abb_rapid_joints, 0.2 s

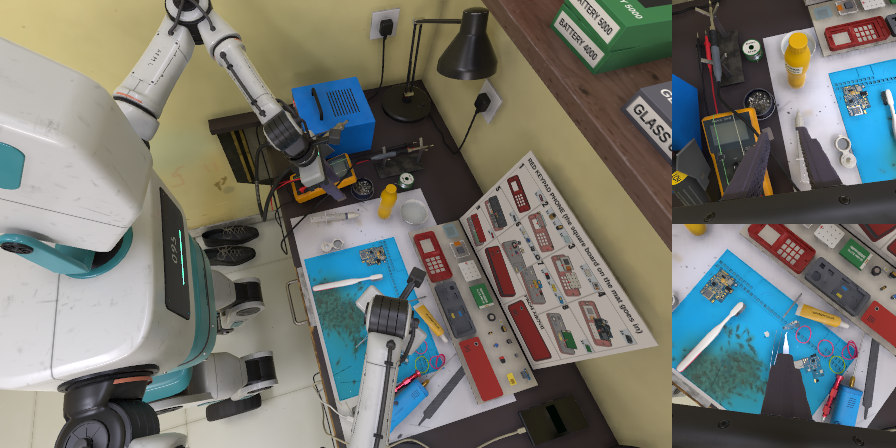R joints 92 44 -92 106 83 -76 32, 504 -152 120, 22 13 -97, 51 -86 0, 0. L joints 117 51 -122 126 72 -63 75, 473 207 127, 43 -3 -90, -6 -100 0, 40. Torso joints 305. Base. Camera 333 -268 898, 13 43 -89, 97 -26 2
T_ROB_R: MoveAbsJ [92.0,43.7,-92.2,105.9,83.0,-76.2,32.5], vmax, fine, tool0;
T_ROB_R: g_MoveTo 0.0;
T_ROB_L: MoveAbsJ [116.8,51.5,-122.4,125.8,71.7,-62.9,75.0], vmax, fine, tool0;
T_ROB_L: g_MoveTo 40.4;
Set_torso [305.2];
Set_base [0.0,0.0,0.0];

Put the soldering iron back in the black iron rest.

T_ROB_R: MoveAbsJ [92.0,43.7,-92.1,105.8,83.0,-76.3,32.5], vmax, fine, tool0;
T_ROB_R: g_MoveTo 0.5;
T_ROB_L: MoveAbsJ [120.1,52.8,-120.4,120.5,76.7,-64.9,69.1], vmax, fine, tool0;
Set_base [0.2,0.0,0.0];
